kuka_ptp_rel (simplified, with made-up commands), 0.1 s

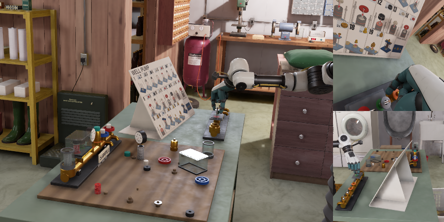R joints 3 56 83 22 -73 68, 399 -657 981, 1 0 -100, 38 -93 0, 19, tips 15 23 125, 15 71 125, 7 42 67, -10 40 59, -22 40 54. Torso joints 446. Base. Camera 795 1098 1482, -9 -96 -28, -100 8 4

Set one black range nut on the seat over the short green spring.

GRIP(19.0)
SET_middle({middle_x -1.0, middle_y 0.6, middle_z 2.0})
SET_little({little_x 0.2, little_y 1.1, little_z 2.5})
